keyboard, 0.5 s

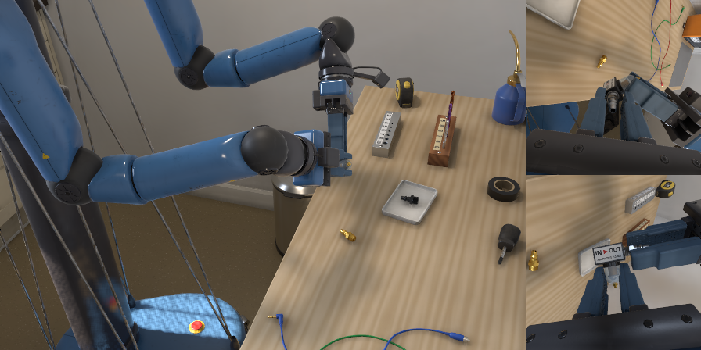R 111 624 877, 63 55 55, 7 -74 67, 20. L 108 618 926, -4 74 -67, -26 -66 -71, 23. Camera 769, -4 59 81, 100 6 0

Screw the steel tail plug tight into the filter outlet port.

R> x19 L> a1 i2 q29 j25
